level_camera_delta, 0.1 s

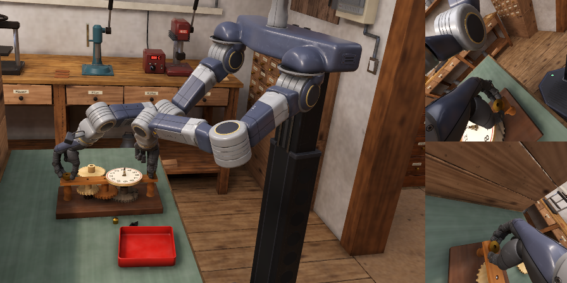R -387 656 1252, -1 100 0, -91 -1 41, 24, tips 15 28 124, 24 65 126, 6 67 126, -10 40 66, -22 39 60. L -138 656 1317, 0 100 1, 8 1 -100, 24, tips 15 -27 124, 24 -66 126, 6 -66 126, -10 -40 66, -21 -39 60. Base. Camera 777, 3 38 93, 100 -9 0

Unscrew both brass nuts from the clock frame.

R500500500500504500484t500503500i500498500m500499500r500500499l500500500 L501500500499504500498t500497500i499500499m500500500r500500500l500500499 B500500500
